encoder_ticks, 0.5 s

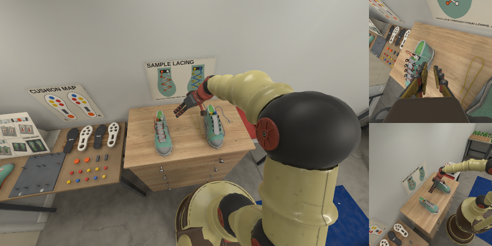R joints 1 -16 48 94 44 48 -56, 545 135 1123, 24 50 -83, 48 -80 -35, 18. Torso joints 250. Camera 43 188 1731, 57 -9 -82, -16 -99 1
2064,1866,2591,3123,2547,2594,1410,18,250

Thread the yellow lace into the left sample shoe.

2036,2042,2494,3059,2111,2620,1976,18,250
